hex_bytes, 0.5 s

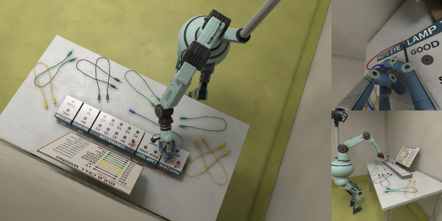R 178 1448 206, 15 48 -87, -7 88 47, 16, tips 0 27 99, 8 -5 143, -10 -5 145. Base. Camera 1531, 11 95 30, 99 -11 0

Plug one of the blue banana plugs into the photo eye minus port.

8018277F9800800800FDE80080180E8297E981D800800800800800800
